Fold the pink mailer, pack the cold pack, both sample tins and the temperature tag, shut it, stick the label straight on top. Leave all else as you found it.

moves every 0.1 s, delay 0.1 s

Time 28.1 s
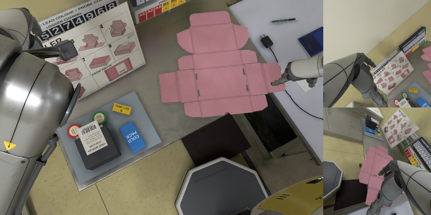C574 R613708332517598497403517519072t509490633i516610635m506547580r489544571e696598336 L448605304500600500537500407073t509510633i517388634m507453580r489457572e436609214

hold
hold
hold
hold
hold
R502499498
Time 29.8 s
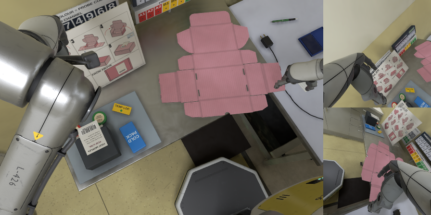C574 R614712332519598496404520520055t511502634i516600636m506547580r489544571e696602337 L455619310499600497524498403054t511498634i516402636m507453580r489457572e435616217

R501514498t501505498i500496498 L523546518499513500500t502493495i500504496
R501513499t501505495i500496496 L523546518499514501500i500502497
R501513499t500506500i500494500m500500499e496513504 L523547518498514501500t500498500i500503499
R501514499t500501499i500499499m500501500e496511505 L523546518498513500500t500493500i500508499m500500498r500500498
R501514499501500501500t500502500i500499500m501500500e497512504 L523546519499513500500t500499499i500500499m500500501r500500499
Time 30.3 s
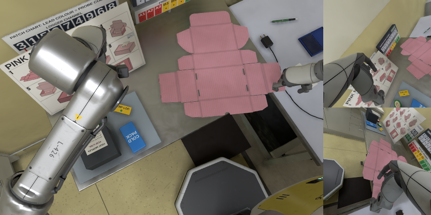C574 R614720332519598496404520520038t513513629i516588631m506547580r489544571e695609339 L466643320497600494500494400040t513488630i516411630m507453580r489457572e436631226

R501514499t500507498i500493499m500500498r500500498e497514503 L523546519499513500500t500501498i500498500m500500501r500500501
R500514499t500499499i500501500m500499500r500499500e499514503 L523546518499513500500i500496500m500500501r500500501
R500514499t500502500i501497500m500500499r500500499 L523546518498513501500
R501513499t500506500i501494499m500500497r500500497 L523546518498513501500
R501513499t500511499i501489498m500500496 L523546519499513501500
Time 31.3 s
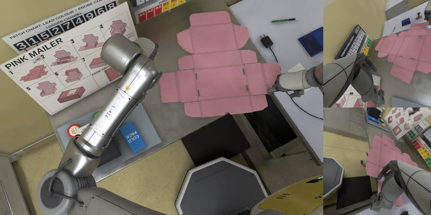C574 R614732332518598496404519520035t513515629i516586630m507547580r489544571e694620341 L489692341491599489454486412039t513488628i516412629m507453580r489457571e447660246

R500500499 L522546518499513500500
L522546518499513501500
L522546519499513501500
L522546519499513501500
L522545519499513500500
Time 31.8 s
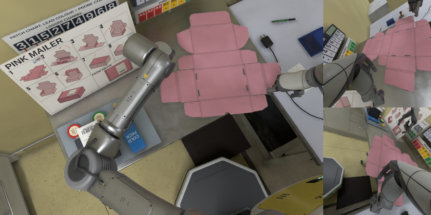C574 R614732332518598497404519520038t513513628i516588630m507547580r489544571e694620341 L501717351488598488435483426039t513488628i516412629m507453580r489457571e458670258

L517537515499510500500
L509519507500505500500
hold
L499498498
hold
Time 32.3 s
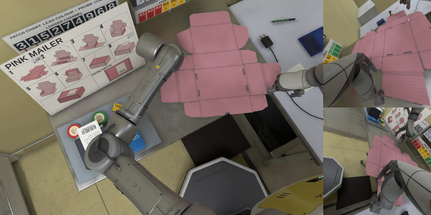C574 R614732332518598496404519520038t513513628i516588630m507547580r489544571e694620341 L508732357486598488425481437039t513487628i516412629m507453580r489457571e466674266

hold
hold
hold
hold
R499499498 L500498498
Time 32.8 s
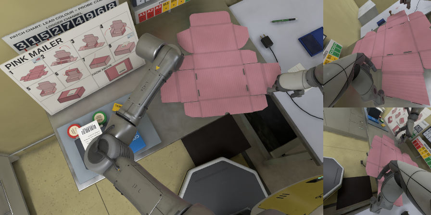C574 R614732332518598496404519520038t513513628i516588630m507547580r489544571e694620341 L508732357486598488425481436039t513487628i516412629m507453580r489457571e466674266

hold
R499499499
hold
hold
R500507498 L500507498
R501514498 L501515498
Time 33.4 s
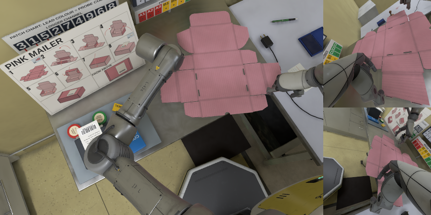C574 R614732332518598496404519520038t513513628i516588630m507547580r489544571e694620341 L508732357486598488425481436039t513487628i516412629m507453580r489457571e466674266

R501516499 L501517498
R500511499 L500512499
R500506499 L500506499
L501502498
R496499501 L503499496
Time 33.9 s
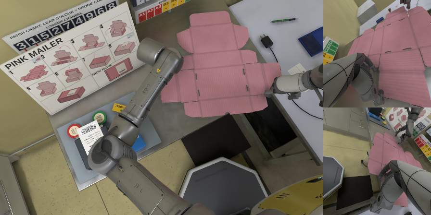C574 R614738332518598496404519520038t513513628i516588630m507547580r489544571e693626341 L508738357486598488425481436039t513487628i516412629m507453580r489457571e468677266

R494499504 L505499494
R495499506 L503499494
R498499506500499500500 L500499495500499500500
R500499509500498500500 L497499494500498500500
R501499513500497500500 L496499492500497500500
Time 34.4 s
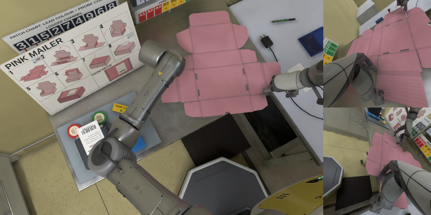C574 R613738334518598496404519520038t513513628i516588630m507547580r489544571e692625343 L509738355486598488425481436039t513487628i516412629m507453580r489457571e468678264

R497499515500496500500 L492499489500496500500
R493499514500496500500 L487499486500496500500
R486499512500496500500i500501500 L482500481500496500500
R481499509500496500500 L478500478500495500500
R479499505501496499500i500502500 L477499477500496500500
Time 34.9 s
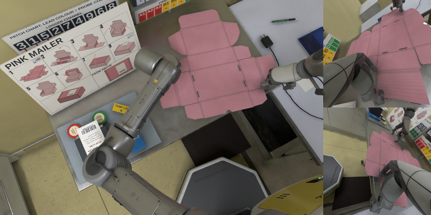C574 R610738341518598497403518513038t513513628i516587630m507547580r489544571e687622346 L504738350486598487430481431039t513487628i516411629m507453580r489457571e464679258

R479499502501496499500 L478499478500497500500
R483500501500497500500 L482500483500498500500
R488500500i500502500 L488500489499498500500
R495500500i500502500 L495499494
R499499499 L498498497
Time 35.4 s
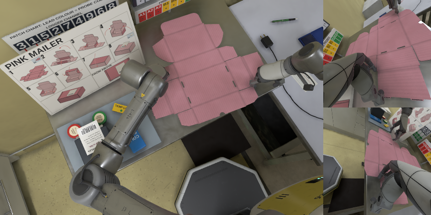C574 R601738343519598498402519508038t513513628i516588629m507547580r489544571e677621350 L494738340487598487434481427039t513487628i516412629m507453580r489457571e458678247

R504494498i500503500 L497493500
R506486496e502485499 L495486502
R505472497i499500500e501469499 L496472501
R502462498i500498500 L498462499
R500471499 L500470499
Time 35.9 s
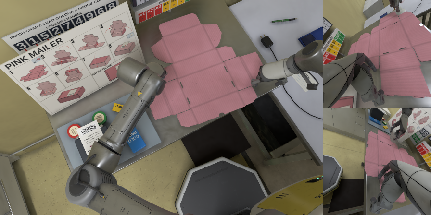C574 R602733343518598499402518508039t513513628i516591629m507547580r489544571e678616350 L493733341487598486434481427039t513487628i516412629m507453580r489457571e455675247

R500488498 L500488499
R500498499 L500499500500500500500
L500500500
hold
hold
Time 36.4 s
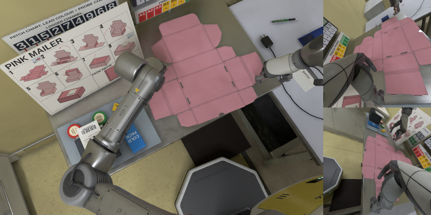C574 R602725343519598498402519508038t513513628i516589629m507547580r489544571e678608349 L492725341487598486434481427039t513487628i516412629m507453580r489457571e454672248

hold
hold
R500499500501499500500
R497500503
R492501507502499501500e495506503
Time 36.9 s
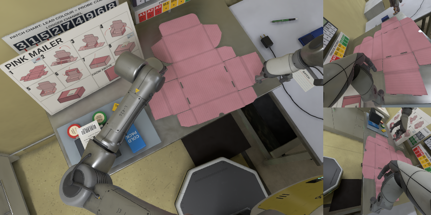C574 R602725343519598499402519507038t513513628i516589629m507547580r489544571e678608349 L492725341487598486434481427039t513487628i516412629m507453580r489457571e454672247

R485502512503498502500e496514503
R480502516505497502500e495517504
R474502521506496503500e494523504
R470501525507496504500e495526504
R468501527507497504500e495533503
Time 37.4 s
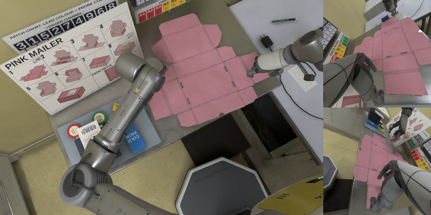C574 R593726351516599505401516504038t513513628i516589629m507547580r489544571e676614351 L492725341487598486434481427039t513487628i516412629m507453580r489457571e454672247

R466499528506497504500e494536502
R467499528505497504500e496539500
R469497528504497505500e496542498
R473497526502498505500e498545495
R478497524500498506500e500546492
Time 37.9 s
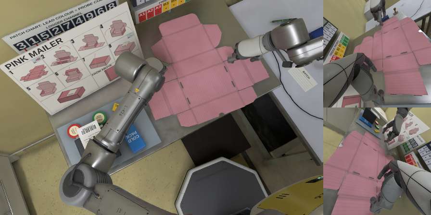C574 R576727366509599514400509499038t513513628i516589629m507547580r489544571e673632351 L492725341487598486434481427039t513487628i516412629m507453580r489457571e454672247

R484496522498498507500e501546489
R489496520497498508500e502545487 L501499499
R494497517496498509500e502541486
R499497514495498510500e503539484
R503496511494498511500e503536483
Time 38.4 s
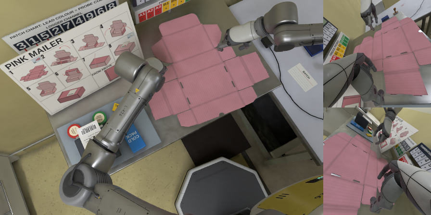C574 R567725377496600509400496495038t513513628i516589629m507547580r489544571e674654346 L492725341487598486434481427039t513487628i516412629m507453580r489457571e454672247

R506497509495499511500e504532483
R507497508496499511500e503528484
R508496507497499511500e502523486
R508496506497499509500e501519488
R507497504498500507500e500514492
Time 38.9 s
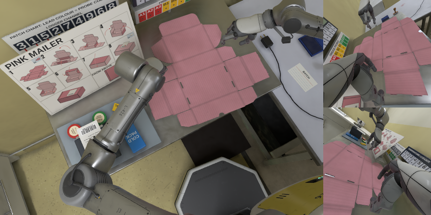C574 R569724382476597500403476494038t513513628i516589629m507547580r489544571e677669337 L492725341487598486434481427039t513487628i516412629m507453580r489457571e454671247

R504498502499500505500e499509495
Re498504498
hold
hold
R501506498t501503497i500496497 L504500505505502495500t501496496i500503496
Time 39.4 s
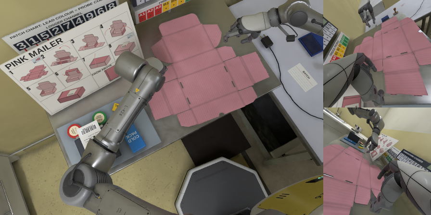C574 R571723383469595498405469494038t513513628i516589629m507547580r489544571e678673334 L492725341487598486434481427039t513487628i516412629m507453580r489457571e454672247

R502512498t501505495i500495495 L509500512510504490500t501495495i500507494
R501511498i500495495 L510501516512505487500t501495495i500505495
Rt501503497i500496497 L510501516512505487500i500505498
Ri500496499 L509501515512505487500t500498499i500504500
L510502515513505487500
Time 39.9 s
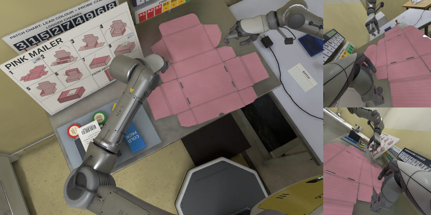C574 R571727383469595498405469494030t514518623i516582624m507547580r489544571e677675333 L497726348503600501428503431030t514482623i516418624m507453580r489457571e456675246

Rt500502500i500498500 L510501515513504486500t500498500i500501500
R501502499t500503500 L508504513512504488500t501496500
R502518500t500501501i500497500 L504520508507503492500t500499500i500502499
R503534500t500505499i501493498m500500498r500500498 L500535502503501497500t500496500i501506498m500500498r500500498
R502534499t500501500i500501500m500500501r500500501 L499534499t500500499i500499500m500501500r500499500
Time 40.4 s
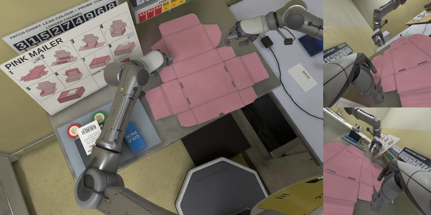C574 R571730383469595498405469494026t515521622i517578624m507547580r489544571e677676333 L501730355524595519426530439025t515479622i517422624m507453580r489457571e461682246

R501522499t500502500i500500499m500500501r500500501 L499522498t500499500m500500501r500500501
R501509499i499504501r500500501 L500509498i499497501m500500501r500500501
hold
hold
Rt500499500
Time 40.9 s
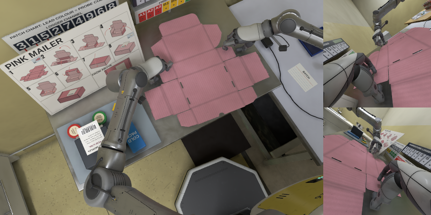C574 R572740383469595498405469494023t515524622i517578623m507547580r489544572e674680331 L501740355524595520427531440023t515477622i517421624m507453580r489457571e464686246

hold
Rt500498500
R500500499
R500501499 L500502499
R500502499 L500503499
R500503499
hold
Rt499498501 Lt500502501
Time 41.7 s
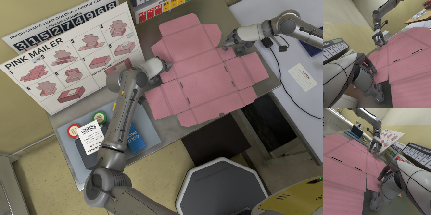C574 R572740383470595498405470494023t515524621i517579624m507547580r489544571e673680331 L501740355524595520427531439022t515476622i517422624m507453580r489457571e464686246

Lt499503501
R499502499t499497502 L502502500
R497502498 L505502501
R493502496 L509501502
R491502495 L511501503
R491502495 L511501503
